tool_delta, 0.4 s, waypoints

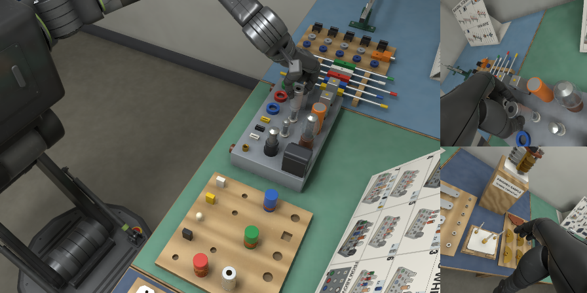R -328 559 100, 0 100 0, 72 0 -70, 96, tips 15 -12 123, 21 106 124, 4 106 125, -13 107 122, -28 104 102. L 188 664 725, -1 100 1, -92 0 -38, 12, tips 15 -27 124, 15 -64 125, 7 -45 62, -11 -43 56, -22 -42 51. Base. Camera 807, 0 77 64, 100 1 0

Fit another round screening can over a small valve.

R500500500 L501500511500500500488t501490498i501510497m500500500r500500500l501500501
